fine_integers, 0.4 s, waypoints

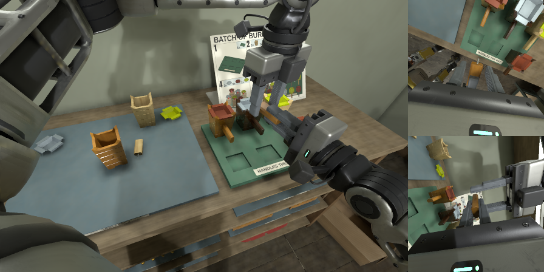R 453 45 1093, 55 83 1, 0 -1 100, 13. L 468 68 1099, 0 0 -100, 83 -55 0, 44. Base. Head 26 45. Camera 113 36 1338, 63 32 -71, 45 -90 0
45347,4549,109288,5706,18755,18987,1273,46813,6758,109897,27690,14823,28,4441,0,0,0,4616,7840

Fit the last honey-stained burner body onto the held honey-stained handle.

45344,4552,109257,5543,18741,18897,0,45805,9345,113656,27718,14757,31,4441,2,3,0,4612,7839
